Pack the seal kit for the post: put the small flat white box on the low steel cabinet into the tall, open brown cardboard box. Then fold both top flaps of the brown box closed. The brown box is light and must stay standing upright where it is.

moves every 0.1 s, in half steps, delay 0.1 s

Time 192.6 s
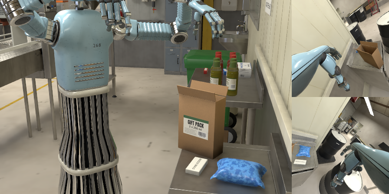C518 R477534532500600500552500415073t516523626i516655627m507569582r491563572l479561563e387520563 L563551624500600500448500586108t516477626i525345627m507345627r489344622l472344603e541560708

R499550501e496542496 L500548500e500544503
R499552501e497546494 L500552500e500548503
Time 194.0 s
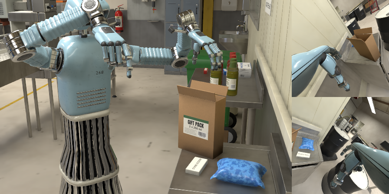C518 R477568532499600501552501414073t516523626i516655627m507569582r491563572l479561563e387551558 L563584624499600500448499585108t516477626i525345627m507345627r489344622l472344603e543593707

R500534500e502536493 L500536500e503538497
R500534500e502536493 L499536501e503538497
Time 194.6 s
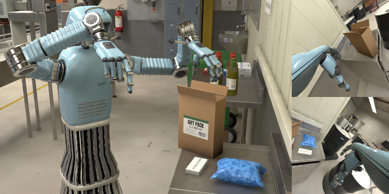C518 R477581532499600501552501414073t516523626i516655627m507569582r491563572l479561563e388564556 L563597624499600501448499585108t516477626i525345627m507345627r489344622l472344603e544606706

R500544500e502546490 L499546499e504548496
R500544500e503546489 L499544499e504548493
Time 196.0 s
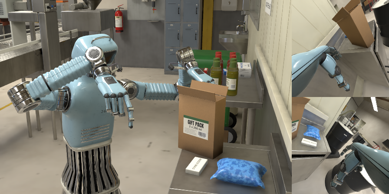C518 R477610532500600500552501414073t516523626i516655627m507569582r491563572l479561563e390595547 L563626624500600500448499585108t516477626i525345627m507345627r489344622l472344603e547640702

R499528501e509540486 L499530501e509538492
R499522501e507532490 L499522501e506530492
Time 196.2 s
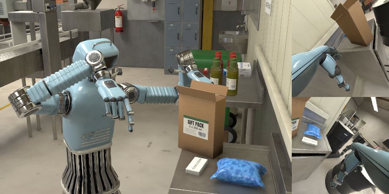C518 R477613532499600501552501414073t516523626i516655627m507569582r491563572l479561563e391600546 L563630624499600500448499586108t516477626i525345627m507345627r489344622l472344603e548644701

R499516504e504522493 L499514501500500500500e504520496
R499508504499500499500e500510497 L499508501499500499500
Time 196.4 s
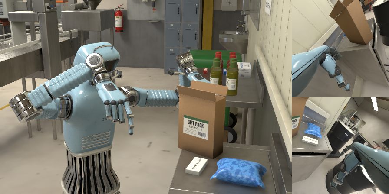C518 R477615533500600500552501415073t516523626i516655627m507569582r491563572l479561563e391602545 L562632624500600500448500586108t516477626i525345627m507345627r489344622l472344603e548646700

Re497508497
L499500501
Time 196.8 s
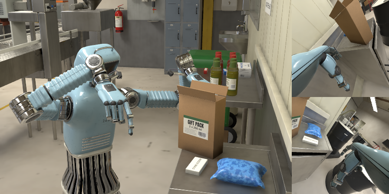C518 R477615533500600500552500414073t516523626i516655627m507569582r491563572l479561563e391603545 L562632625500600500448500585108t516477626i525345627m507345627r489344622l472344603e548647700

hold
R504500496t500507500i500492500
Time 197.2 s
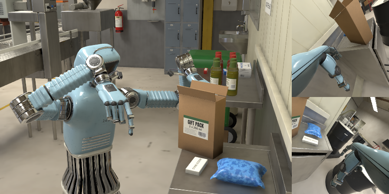C518 R479615531501600501553500415063t516528627i516647627m507569582r491563572l479561563e393604545 L562632625500600500448500585108t516477626i525345627m507345627r489344622l472344603e548647700

R571508458510482490500t500507500i500495500
R581510454511480486500i500495500
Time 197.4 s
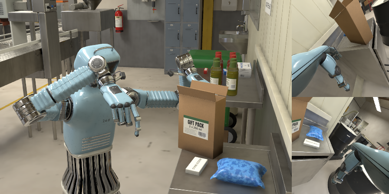C518 R487616527504600505559502419055t516534628i516642627m507569582r491563572l479561563e397606544 L562632625500600500448500585108t516477626i525345627m507345627r489344622l472344603e548647700

R587512454513478485500i500497500
R588512459513476485500t500502498
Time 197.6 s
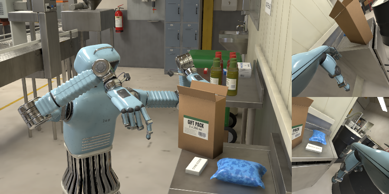C518 R497617522508599511565503424054t516533628i516640627m507569582r491563572l479561563e402608543 L562632625500600500448500585108t516477626i525345627m507345627r489344622l472344603e548647700

R590516463512474483500t500504499
R591518464513474482500
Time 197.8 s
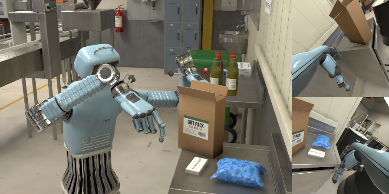C518 R507619518511598517573504432052t516536627i516640627m507569582r491563572l479561563e408611543 L562632625500600500448500585108t516477626i525345627m507345627r489344622l472344603e548647700

R592522469513476482500t500501500i500498500
R592526474512476483500t500502500i500495501m500500498r500500498l501500498
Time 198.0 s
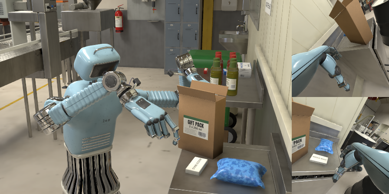C518 R517621515515596524579503439050t516537627i516639627m507569582r491563572l479561563e416614544 L562632624500600500448500585108t516477626i525345627m506345627r489344622l472344603e548647700

R592532480512478483500i500501500m500499500r500500499l501500500
R589538488510480485500i500502500m500500501r500500501
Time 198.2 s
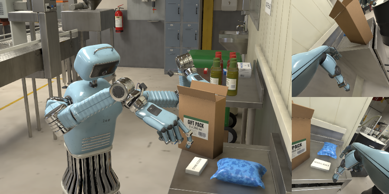C518 R527624513518594531585502447048t516538627i516637628m507569581r491563571l479561562e426615546 L562632624500600500448500585108t516477626i525345627m507345627r489344622l472344603e548647700

R574548501507484487500m500500501r500500501
R552550511504490490500
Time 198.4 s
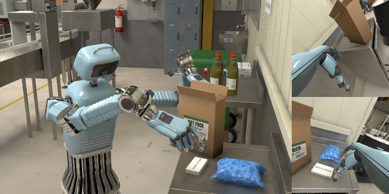C518 R535629513519592535588500453049t516539627i516639627m507569582r491563572l479561563e435617550 L563632625500600500448500585108t516477626i525345627m506345627r489344622l472344603e548647700

R527546516503496494500
R505536517e480528486
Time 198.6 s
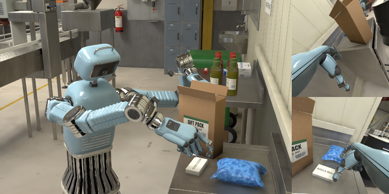C518 R539634515520591537589499455049t516539627i516639627m507569582r491563572l479561563e436621550 L563632625500600500448500585108t516477626i525345627m507345627r489344622l472344603e548647700

R498520510500500497500e479516487
R499506504
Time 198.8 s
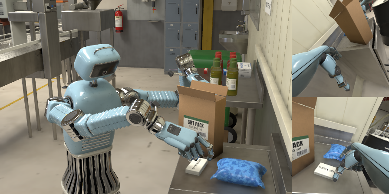C518 R539637516521591537589498455049t516539627i516639627m507569582r491563572l479561563e433622549 L562632624500600500448500586108t516477626i525345627m507345627r489344622l472344603e548647700

hold
hold
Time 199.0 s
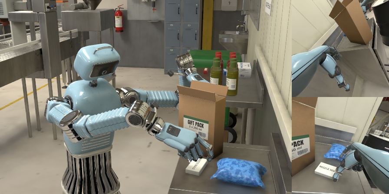C518 R539637516521590537589498455049t516539627i516639627m507569582r491563572l479561563e433623549 L562632624500600500448500586108t516477626i525345627m507345627r489344622l472344603e548647700

R499522499t500505501i500495500
R499546501
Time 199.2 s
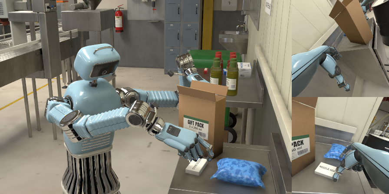C518 R539639516521591537589498455047t516540627i516638627m507569582r491563572l479561563e433624548 L562632625500600500448500586108t516477626i525345627m507345627r489344622l472344603e548647700

R500552500t500505500i500495500
R499542501t500503500i500495500
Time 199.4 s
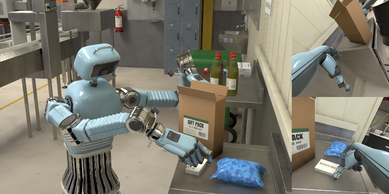C518 R539645516521591537589498455042t516543628i516634627m507569582r491563572l479561563e432627548 L563632624500600500448500585108t516477626i525345627m507345627r489344622l472344603e548647700

R500532503t500504500i500495500
R499524501t500505500i500495500
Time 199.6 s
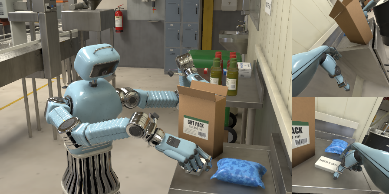C518 R539649516521590537589498455038t517545628i516631627m507569582r491563572l479561563e431630547 L562632625500600500448500585108t516477626i525345627m507345627r489344622l472344603e548647700

R499512501i500495500
R499506501t499505500i500495500
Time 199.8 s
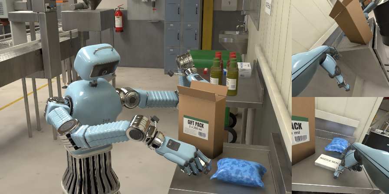C518 R539650516521590537589498455034t517548628i516628627m507569582r491563572l479561563e430631547 L563632625500600500448500585108t516477626i525345627m507345627r489344622l472344603e548647700

Rt499505500i500495500
Rt499505500i500495500
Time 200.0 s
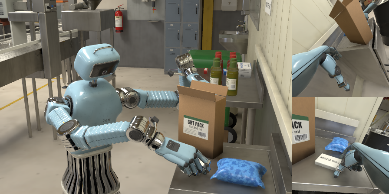C518 R539650516521590537589498455030t516550628i516625627m507569582r491563572l479561563e430631547 L562632625500600500448500585108t516477626i525345627m507345627r489344622l472344603e548647700

R500500500t500505500i500495500
Rt500505500i500495500
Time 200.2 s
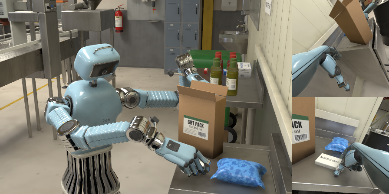C518 R539651516521590537589498455026t516553628i516621627m507570582r491563572l479561563e430631547 L562632625500600500448500585108t516477626i525345627m507345627r489344622l472344603e548647700

Rt499500500i500499500
Rt500503500i501496500m500499498r500500498l501500498
Rt500506500i501492499m500499496r500499496l501500496
Rt500508500i501489499
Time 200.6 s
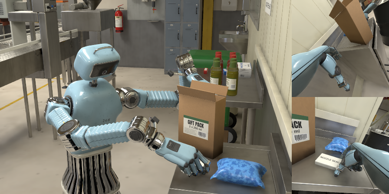C518 R539651516521590537589498455025t517553628i517620627m507570581r491562570l480561561e430631547 L562632625500600500448500585108t516477626i525345627m507345627r489344622l472344603e548647700

Rm500499496r499500496l501500496
Rt500509500i501489500m500499496r499500496l501500497
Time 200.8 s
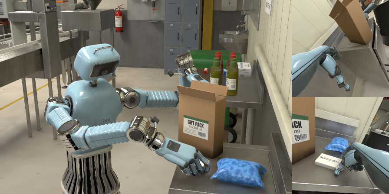C518 R539651516521590537589498455024t517554628i516620627m507570580r491562567l480561559e430631547 L562632625500600500448500585108t516477626i525345627m507345627r489344622l472344603e548647700

Rr500500496l501500497
Ri501489499m501499496r500500496l500500497
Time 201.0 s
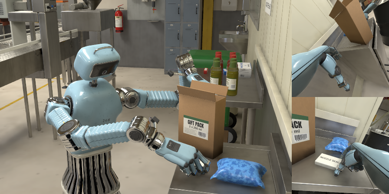C518 R539650516521590537589498455023t517555628i517620628m506569579r491562565l479561557e430631547 L562632625500600500448500585108t516477626i525345627m507345627r489344622l472344603e548647700

R497496500m501499496r500500496l500500497
R493472501496500501500
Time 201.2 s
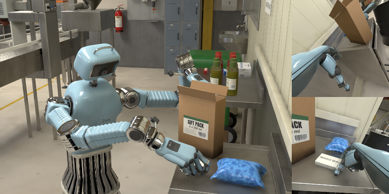C518 R539650516521590537589498455023t517555628i516620628m507569579r491561563l479561555e430631547 L563632625500600500448500585108t516477626i525345627m507345627r489344622l472344603e548647700

R489442503493500501500m500499496r499501497l500501497
R484416507482500504500
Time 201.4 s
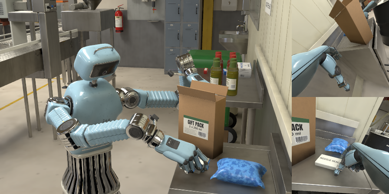C518 R538645516521592534589497455023t517555628i516620628m507569579r491562561l479561553e430628547 L563632624500600500448500585108t516477626i525345627m507345627r489344622l472344603e548647700

R483404511472502505500
R483402517466502505500m501499496r500502498l501500498
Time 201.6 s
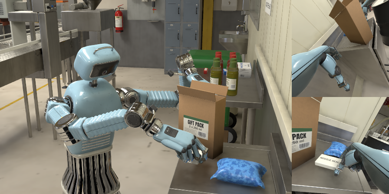C518 R536634517519595524589494455023t517555628i516620628m506569578r490562560l478562552e428621546 L563632624500600500448500585108t516477626i525345627m507345627r489344622l472344603e548647700

R483408520463502505500
R483414520462502507500
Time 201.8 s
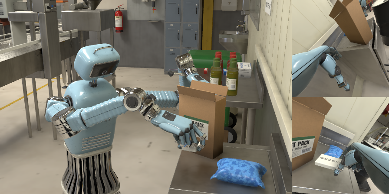C518 R534624518517598510589489455022t517555628i516620628m507569577r491563558l479562551e426615547 L562632625500600500448500585108t516477626i525345627m507345627r489344622l472344603e548647700

R481420521463502508500
R484422524465502507500
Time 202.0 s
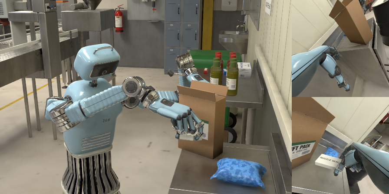C518 R532616520514599496589486456022t517555628i516620628m507569577r491564558l479562551e425609548 L562632625500600500448500585108t516477626i525345627m507345627r489344622l472344603e548647700

R484424524465502507500 L500496500
R484428527465502507500 L501482501500506497500e500482508
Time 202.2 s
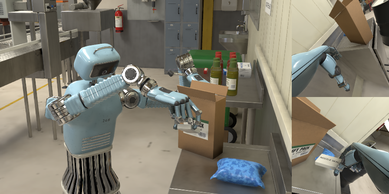C518 R530607522511598483589482457022t517555628i516620628m507569577r491564558l479562551e424603549 L563632624500600500448500585108t516477626i525345627m507345627r489344622l472344603e548647700

R484430530465502507500 L504466501500512497500e498462516
R484432530465502507500 L508452503501516496500
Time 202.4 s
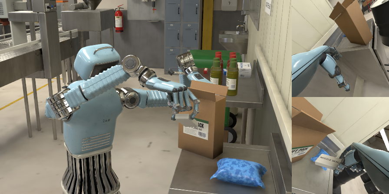C518 R528600524509595469589478459022t517555628i516620628m507569577r491564558l479562551e423598551 L563628625501600500452500588108t516477626i525345627m507345627r489344622l472344603e548643702

R485432531465502507500 L508446503502518493500
R488436534465502507500 L508446503502520493500
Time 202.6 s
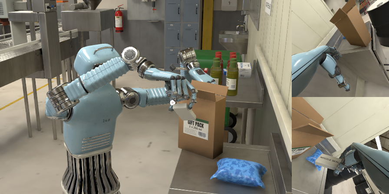C518 R527592527506590456589475462022t517555628i516620628m507569577r491564558l479562551e423594553 L564623625503600501458501591108t516477626i525345627m507345627r489344622l472344603e549638701

R490436538465502507500 L510446502502522493500
R491436539465502507500 L510446502500522492500
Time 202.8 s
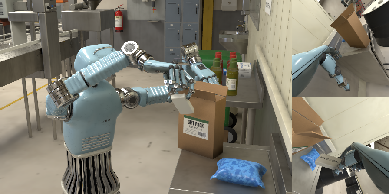C518 R525585530504583444589472465022t517555628i516620628m507569577r491564558l479562551e423589556 L566617625506600501467501594108t516477626i525345627m507345627r489344622l472344603e549633700

R494436542465502507500 L508446503499522493500
R495438547463502508500 L508446503500522494500
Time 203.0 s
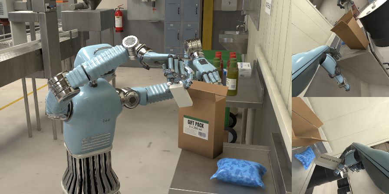C518 R525577534501575434590470468022t517555628i516620628m507569577r491564558l479562551e424585559 L567611625509600501475502597108t516477626i525345627m506345627r489344622l472344603e549628700

R499440551463502508500e514468531 L508446503502524493500
R506444558465502507500e521470536 L508446503500524492500
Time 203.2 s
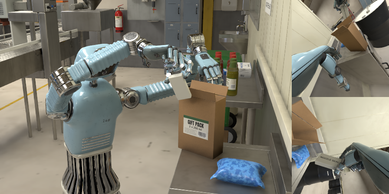C518 R525570539499564424591468472022t517555628i516620628m507569577r491564558l479562551e425581562 L568605625511599500484501599108t516477626i525345627m507345627r489344622l472344603e548622699

R515448564465502507500e528470543 L510448502500522492500
R529458572465502507500 L510448502502522493500
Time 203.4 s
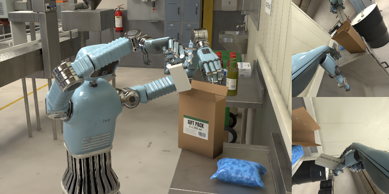C518 R526564546496553416591467475022t517555628i516620628m507569577r491564558l479562551e428578567 L569599626514599500493501600108t516477626i525345627m507345627r489344622l472344603e547616699

R543470578466502505500t498508500m500499496r499501499 L508446503502522493500
R556488577470502504500 L508446503502520493500
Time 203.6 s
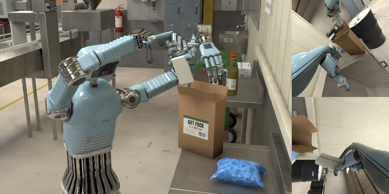C518 R531560554495542409592466479022t517555628i516620628m507569577r491564558l479562551e433575573 L570593626516599499503501600108t516477626i525345627m507345627r489344622l472344603e544608699

R563504567477502503500 L511448503502518493500
R559512552489500503500 L510452502500516494500
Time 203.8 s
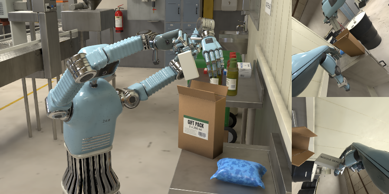C518 R538560561493534406592466481022t516556628i516620628m506568577r490564557l479562551e440574580 L572587626518598499510500600108t516477626i525345627m507345627r489344622l472344603e541599698

R546514536 L506458500499512496500
R524508519 L503474500
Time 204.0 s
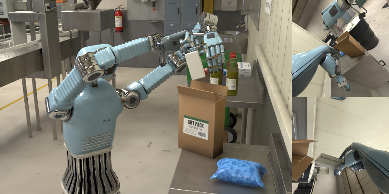C518 R544561566493533406592467481022t516556628i516620628m506568577r490564557l479562551e445575585 L573583626519598497515500599108t516477626i525345627m507345627r489344622l472344603e537592695

R506502506 L500492500500500497500
hold
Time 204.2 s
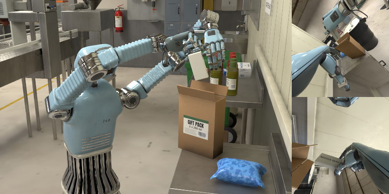C518 R545562566493533406592466481022t516556628i516620628m506568577r490564557l479562551e446575586 L573582626520598497516500599108t516477626i525345627m507345627r489344622l472344603e537591695

hold
hold
